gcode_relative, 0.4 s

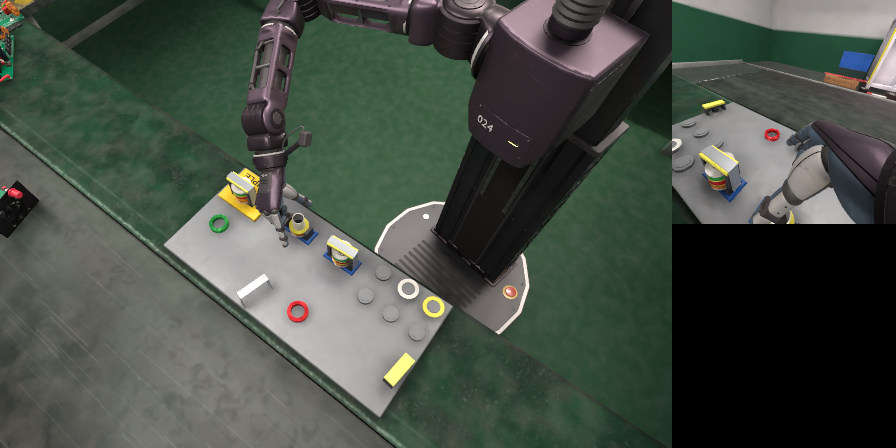R 459 -166 857, -22 50 -84, 91 41 1, 60, tips 13 -10 103, 13 89 104, 5 36 62, -8 34 55, -18 33 50. Base. Camera 675 208 1617, -31 -37 -87, -76 65 0

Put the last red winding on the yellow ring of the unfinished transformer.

G91 G1 X4.9 Y5.1 Z7.0 A-0.5 B-0.1 C0.2 S42.1
M100 (thumb) -0.8 12.2 1.2
M100 (index) 0.0 -12.8 1.6
